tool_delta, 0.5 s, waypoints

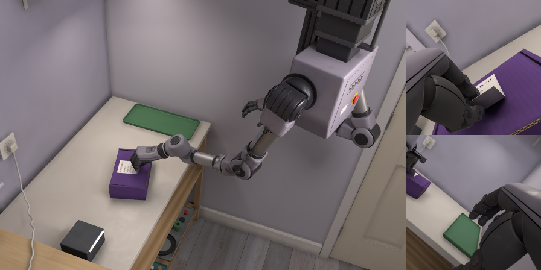R 310 1177 1555, -52 85 8, -84 -53 11, 72, tips 15 3 125, 24 90 126, 5 91 126, -15 91 122, -37 90 109. L -186 1282 1329, -40 92 1, 92 40 -2, 0, tips 15 -38 123, 21 -52 126, 5 -53 125, -11 -49 121, -29 -50 109. Base. Camera 1380, 5 64 77, 100 -7 0

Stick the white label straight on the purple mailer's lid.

R500500500500500500499t500500500i500500500m500500500r500499500l500500500 L500496508463500499538t500525501i501484499m500485500r498482500l496481500 B500500500
